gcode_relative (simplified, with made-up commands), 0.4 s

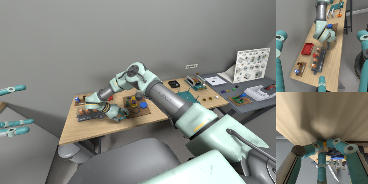R 455 -41 19, -5 -59 -81, 83 -48 30, 17, tips 0 -5 147, 13 11 148, -23 13 147. L 378 278 323, 34 -85 -42, -91 -41 9, 142, tips 0 82 147, 71 -41 147, -71 -41 147. Base. Camera 104 -22 582, 68 -23 -70, -31 -95 0

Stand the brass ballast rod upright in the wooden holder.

T1 G91 G1 X0.0 Y0.0 Z0.0 A0.0 B0.0 C0.0 S22.0
T1 M100 (thumb) 0.0 -20.2 0.3
T1 M100 (index) -8.8 -12.1 -8.0
